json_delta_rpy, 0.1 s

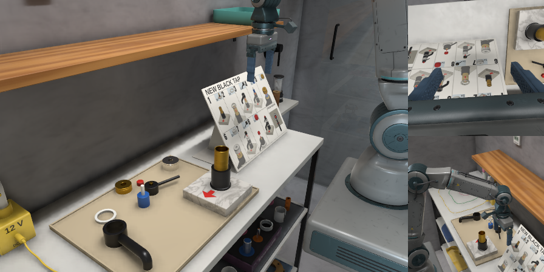R 463 -125 1125, 0 0 -100, 0 100 0, 110. Base. Camera 37 789 1378, 52 -74 -43, -82 -57 0

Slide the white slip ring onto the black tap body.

{"arm": {"position": {"x": 7.7, "y": 21.5, "z": -10.2}, "grip": 0.72}}
